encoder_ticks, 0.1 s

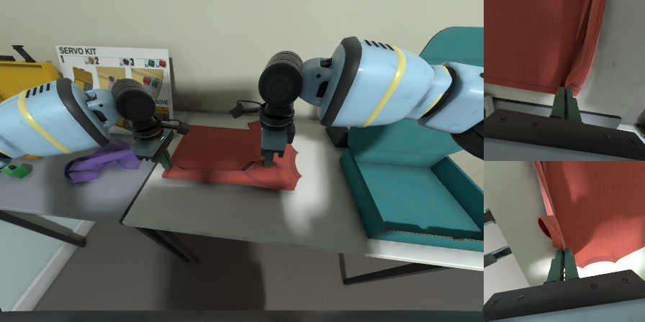R joints 134 23 -94 97 99 -89 -10, 516 -70 102, 0 -1 -100, 99 -11 0, 4. L joints 123 43 -89 98 88 -90 -46, 554 231 44, 1 1 -100, -99 17 -1, 3. Torso joints 276. Base. Head 0 49. Camera 231 0 424, 66 0 -75, 0 -100 0
3577,2309,982,3147,3169,1031,1932,4,3448,2542,1039,3158,3045,1019,1530,3,276,0,0,2048,2048,2602

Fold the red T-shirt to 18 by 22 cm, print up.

3575,2310,986,3133,3170,1031,1924,6,3449,2539,1041,3151,3046,1016,1544,6,276,0,0,2048,2047,2602
